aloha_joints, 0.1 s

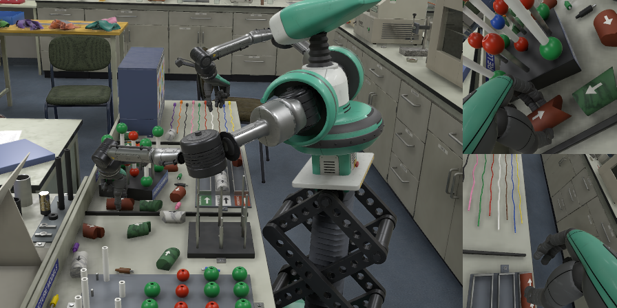R joints 126 39 -120 100 -87 109 -33, 480 -254 982, -6 0 -100, -12 -99 1, 42, tips 15 19 125, 24 76 125, 6 75 126, -10 40 66, -22 39 60. L joints 74 62 -80 80 113 -55 -61, 544 296 819, 0 1 -100, -42 91 0, 31, tips 15 -25 124, 24 -71 125, 6 -71 125, -9 -40 63, -21 -39 57. Torso joints 233. Base. Camera -302 1600 1562, 33 -87 -36, -93 -37 3
[1.297, 1.084, -1.390, 1.395, 1.977, -0.967, -1.067, 0.32, 0.015, -0.025, 0.124, 0.024, -0.071, 0.125, 0.006, -0.071, 0.125, -0.009, -0.040, 0.063, -0.021, -0.039, 0.057, 2.196, 0.681, -2.101, 1.740, -1.516, 1.905, -0.570, 0.44, 0.015, 0.019, 0.125, 0.024, 0.076, 0.125, 0.006, 0.075, 0.126, -0.010, 0.040, 0.066, -0.022, 0.039, 0.060, 0.233, 0.000, 0.000, 0.000]

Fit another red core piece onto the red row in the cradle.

[1.323, 1.102, -1.376, 1.423, 1.968, -0.996, -1.035, 0.17, 0.016, -0.045, 0.119, 0.023, -0.060, 0.123, 0.005, -0.059, 0.122, -0.009, -0.040, 0.060, -0.020, -0.040, 0.054, 2.197, 0.682, -2.101, 1.742, -1.516, 1.905, -0.570, 0.44, 0.015, 0.019, 0.125, 0.024, 0.075, 0.125, 0.006, 0.075, 0.126, -0.010, 0.040, 0.066, -0.021, 0.039, 0.059, 0.233, 0.000, 0.000, 0.000]
